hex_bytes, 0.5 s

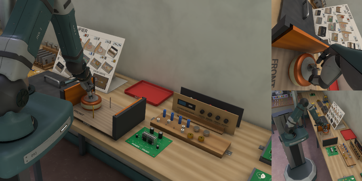R -172 644 1129, 34 94 5, -14 0 99, 10, tips 17 29 106, 18 65 108, 7 44 73. Base. Camera 722, 2 48 88, 100 -5 0

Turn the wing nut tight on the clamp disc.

7C57EF6F788CA45AF9E56800800800800800800800800800800800800
